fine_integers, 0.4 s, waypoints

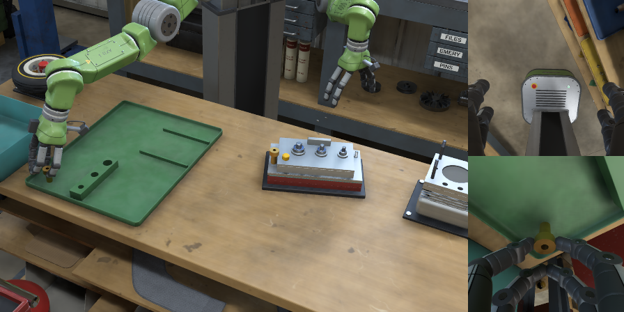R 261 -858 49, -4 -37 -93, 99 -11 0, 19, tips 18 -19 146, 18 17 146, -18 5 146, -18 -5 146. L 386 45 54, 0 0 -100, 0 -100 0, 126, tips 18 74 147, 18 -74 147, -18 -74 147, -18 74 147. Base. Camera 1514 -1118 984, -67 45 -60, 54 84 2
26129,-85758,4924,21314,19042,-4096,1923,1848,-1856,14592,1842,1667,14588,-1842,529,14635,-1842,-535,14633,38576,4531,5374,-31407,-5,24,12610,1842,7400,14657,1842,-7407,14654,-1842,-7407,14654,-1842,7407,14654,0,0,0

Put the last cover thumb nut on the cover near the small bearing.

26124,-85721,5323,21312,19040,-4093,423,1849,-653,14140,1842,23,13919,-1842,-1332,13676,-1842,1271,13679,38566,4518,5381,-31421,-5,14,12610,1842,7400,14657,1842,-7409,14653,-1842,-7408,14653,-1842,7408,14654,-3,-2,1
